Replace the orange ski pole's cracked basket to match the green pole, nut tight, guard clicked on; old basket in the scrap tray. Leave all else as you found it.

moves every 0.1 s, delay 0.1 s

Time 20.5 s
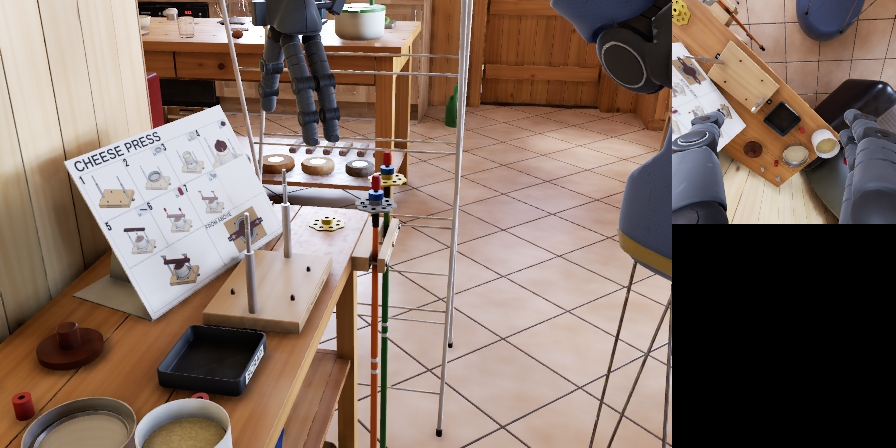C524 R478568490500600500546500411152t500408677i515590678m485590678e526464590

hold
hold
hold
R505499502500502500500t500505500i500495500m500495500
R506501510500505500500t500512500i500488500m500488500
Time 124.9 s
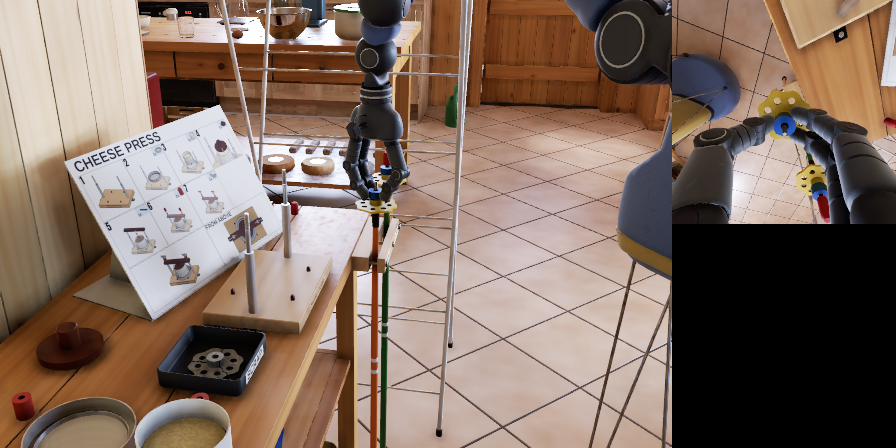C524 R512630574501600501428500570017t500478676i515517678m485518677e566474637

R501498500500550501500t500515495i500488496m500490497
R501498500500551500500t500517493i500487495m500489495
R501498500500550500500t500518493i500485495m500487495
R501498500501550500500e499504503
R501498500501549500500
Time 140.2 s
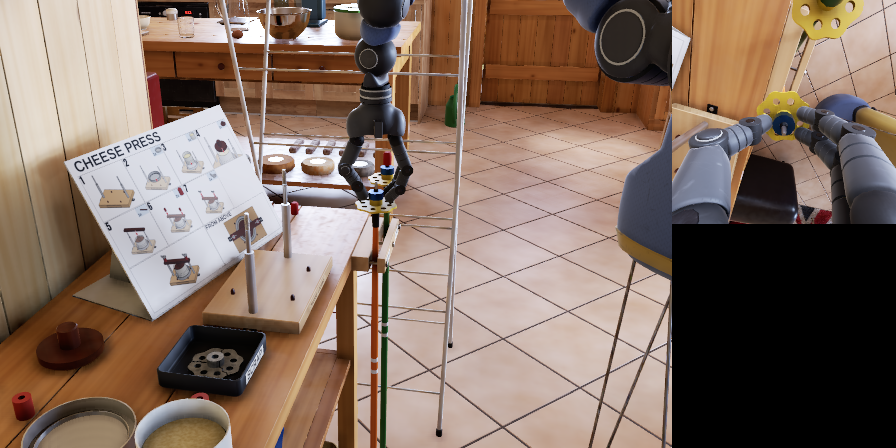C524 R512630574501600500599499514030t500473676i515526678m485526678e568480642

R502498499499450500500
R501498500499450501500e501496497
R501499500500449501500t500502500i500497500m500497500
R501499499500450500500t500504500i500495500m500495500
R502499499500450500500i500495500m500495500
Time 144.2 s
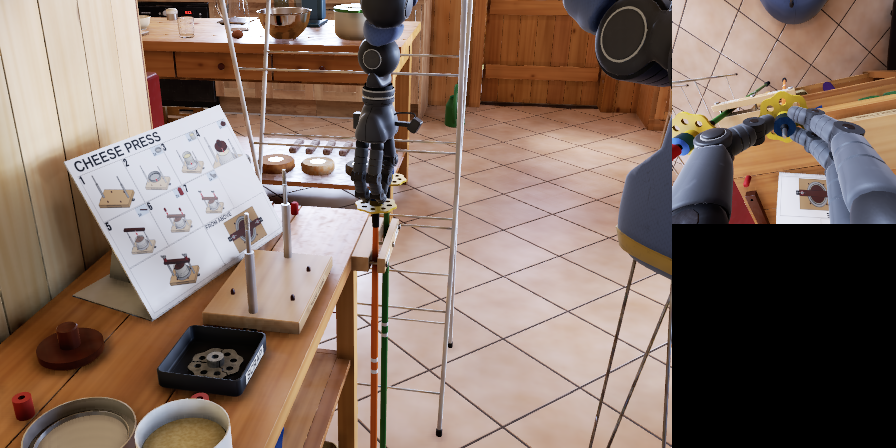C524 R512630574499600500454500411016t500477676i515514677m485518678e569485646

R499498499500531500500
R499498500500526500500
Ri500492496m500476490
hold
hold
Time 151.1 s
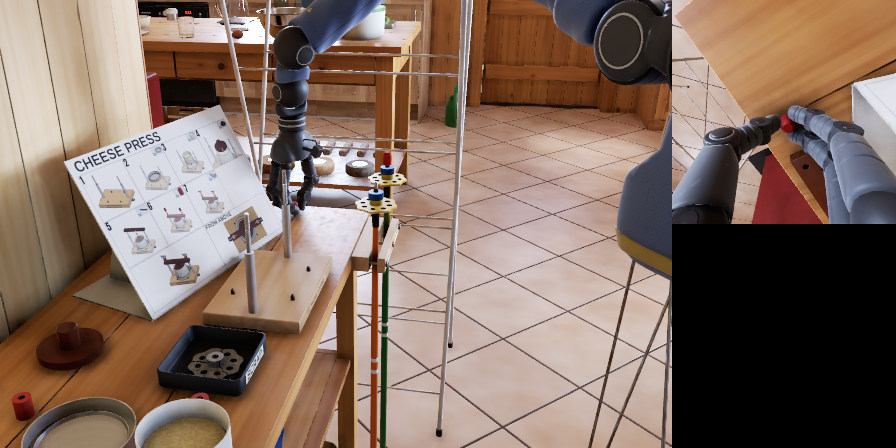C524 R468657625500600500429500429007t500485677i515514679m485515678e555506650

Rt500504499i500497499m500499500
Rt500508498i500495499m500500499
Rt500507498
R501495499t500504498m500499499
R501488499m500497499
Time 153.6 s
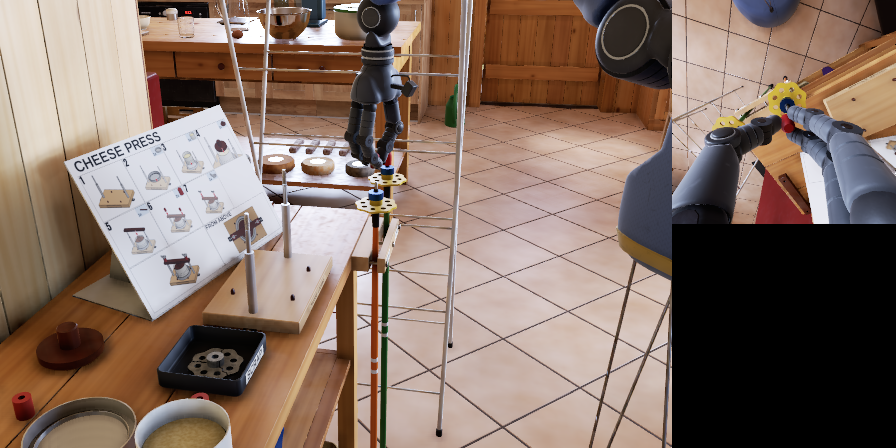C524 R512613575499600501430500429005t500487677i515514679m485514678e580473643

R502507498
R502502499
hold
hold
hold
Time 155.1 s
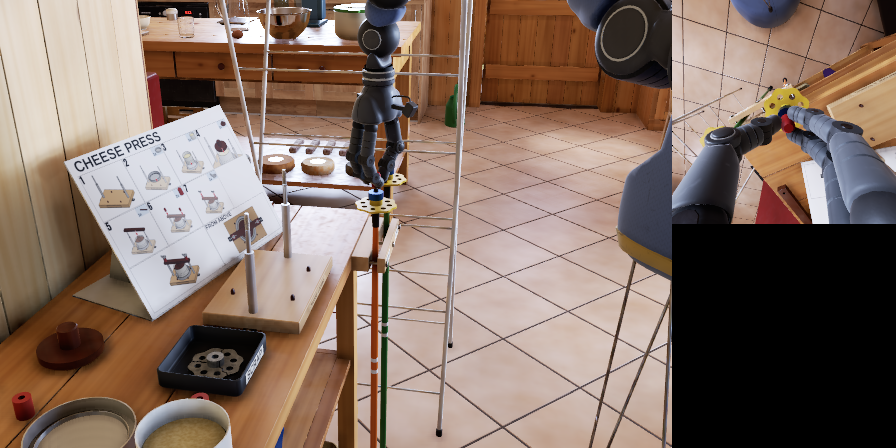C524 R513622575500600500429500429005t500487677i515514679m485514678e574480645

hold
Rt500506498i500493497m500495498
Rt500513495i500488495m500490496
R501500500t500520490i500483492m500485493
Rt500521490i500482492m500484493
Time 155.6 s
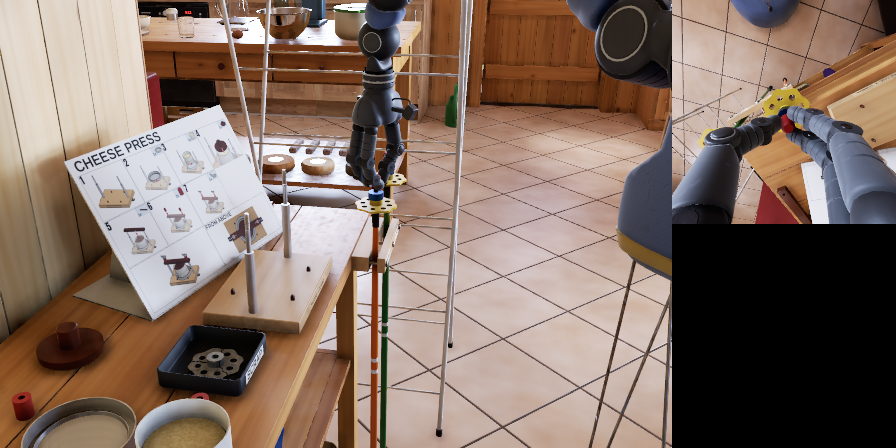C524 R513623574500600500429500429004t500487677i515513678m485513678e574480645

R501502499i500482492
R501504499
R501506499t500520490
R501508499
R501509499
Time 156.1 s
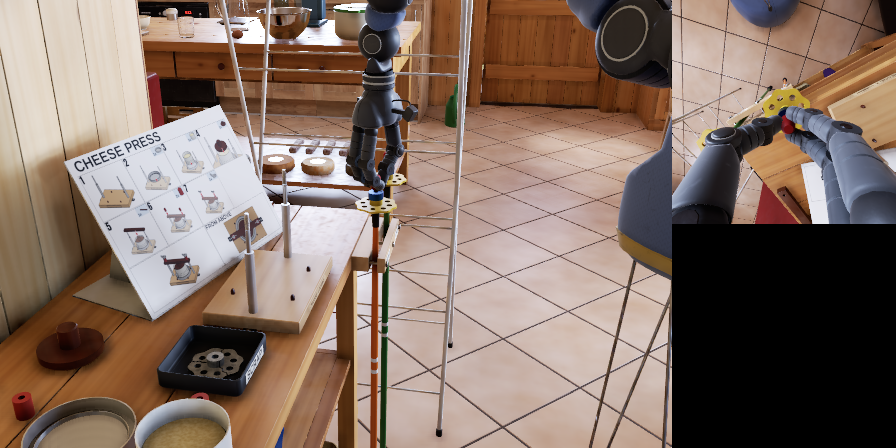C524 R513624575499600500429500429001t500488676i515511677m485512677e573481645

R501510499
hold
Rt500521490i500486495
hold
hold
R501503499t500518492i500489496m500489497
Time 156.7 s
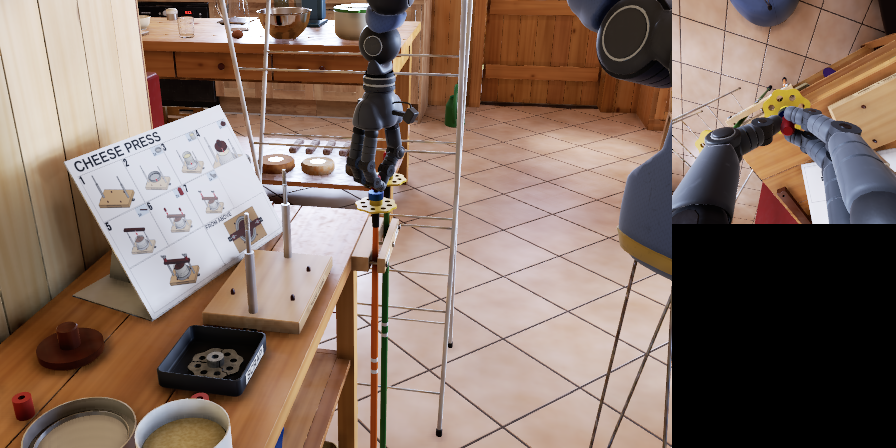C524 R513625575499600500430499429000t500488676i515509676m485511676e573481645

R501498499t500515493i500492497m500491497
R501496499t500513495i500493498m500493498
R501495499t500512495i500493498m500493498
R501495499t500511496i500494498m500494499
Rt500510495m500494498
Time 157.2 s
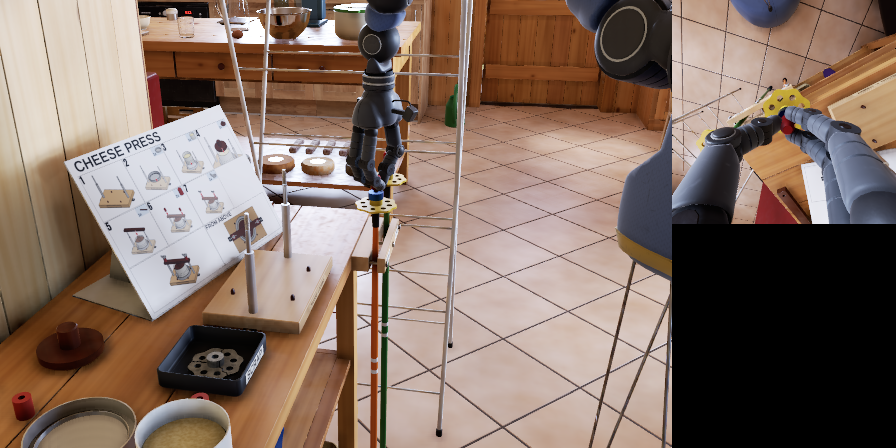C524 R513624575500600500430500429002t500487677i515510677m485512677e574481645

Rt500510496
Ri500495498m500495498
Rt500507497i500496498m500496498
R501498499t500502499i500499500m500499500
R501500499t500499500i500501500m500501500
Rt500498500i500502500m500502500
Rt500497500i500504500m500504500
R501500500t500496499i500505500m500505500
R501499500t500488499i500515500m500514500
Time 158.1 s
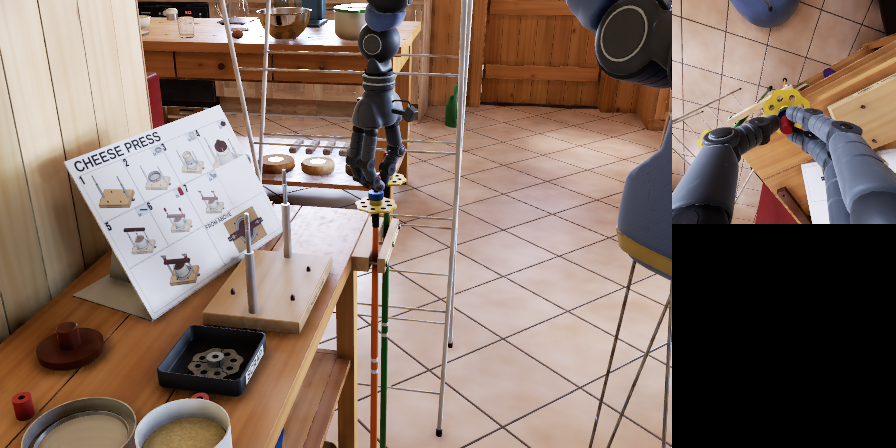C524 R513624574500600500430500429008t500484677i515513678m485516677e573481645

R502495499t500481499i500525499m500521500
R502490499t500478500i500527500m500523501
R502484499t500484500i500517500m500515500e508489496
R501478499m500507500
R501469499
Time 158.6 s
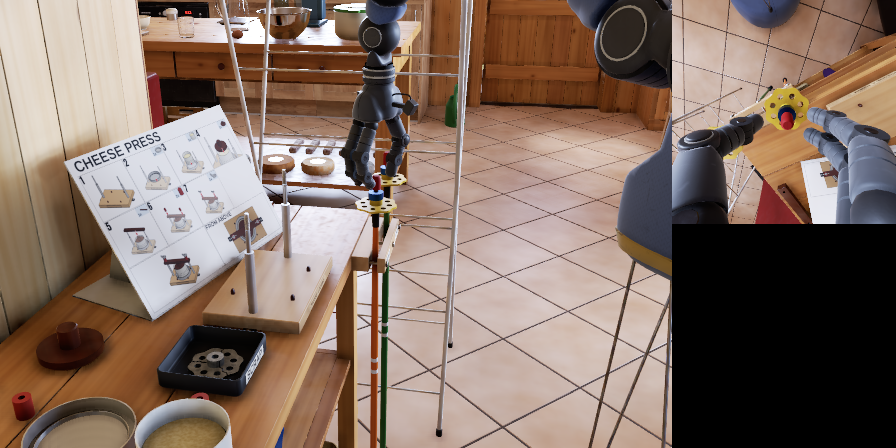C524 R513620575500600500429500429058t500460677i515540678m485540678e575478644

R501462500
R501462500
R501467499
R501475499
R501481499
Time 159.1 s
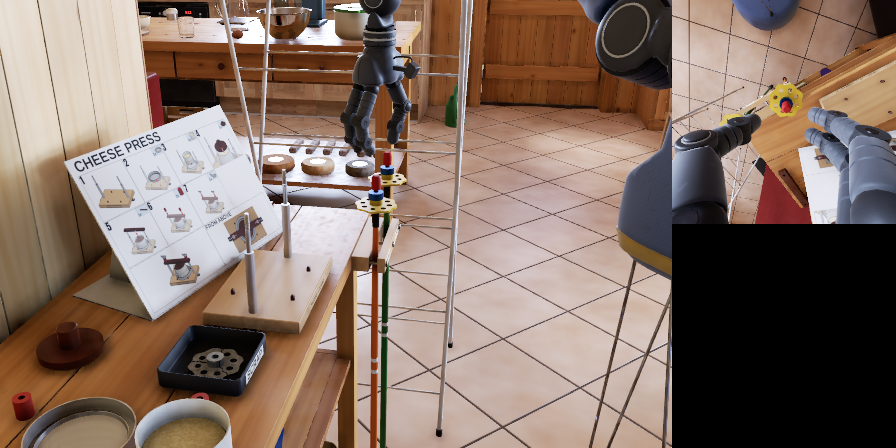C524 R513603574499600500430500429060t500458677i515541678m485540678e586469641

R501489499
R501495500
hold
hold
hold
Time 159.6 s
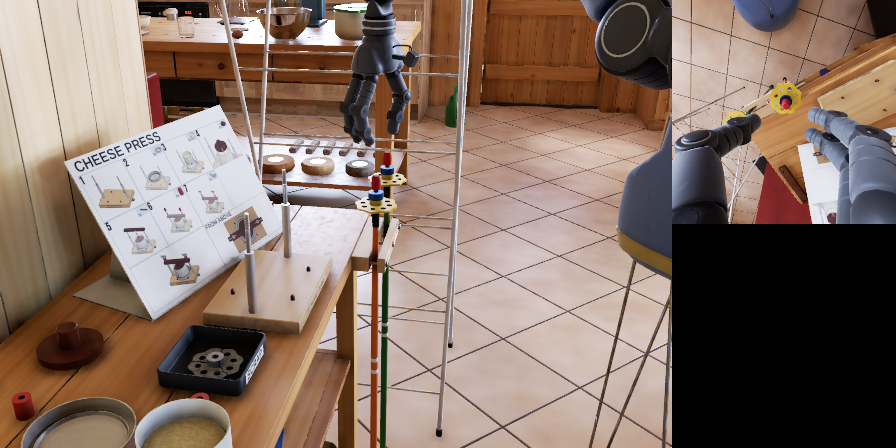C524 R513599574500600500430500429060t500458677i515541678m485540678e588466640

hold
hold
hold
hold
hold
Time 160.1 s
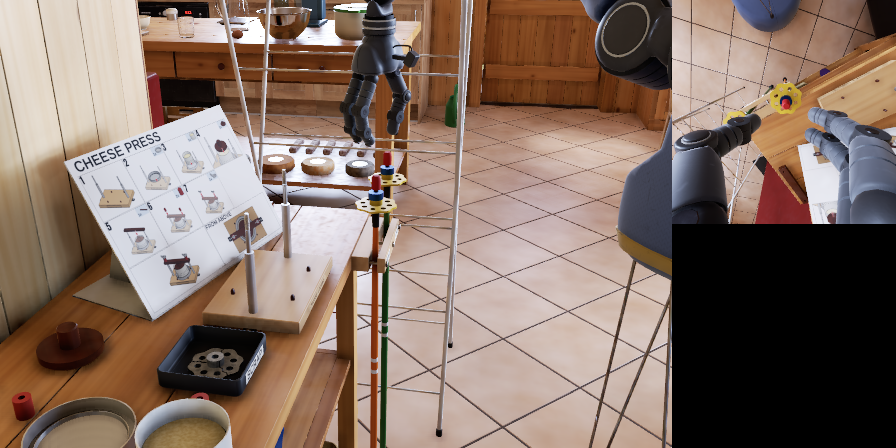C524 R513599574500600500430500429060t500458677i515541678m485540678e588466640

hold
hold
hold
hold
hold
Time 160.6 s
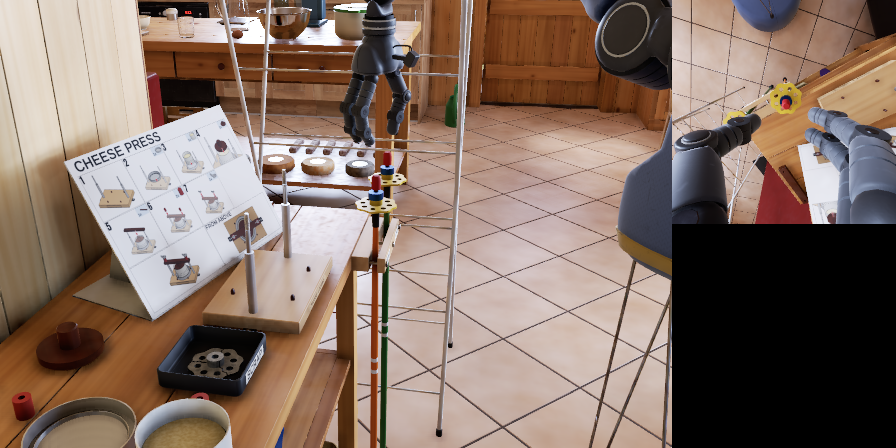C524 R513599574500600500430500429060t500458677i515541678m485540678e588466640

done
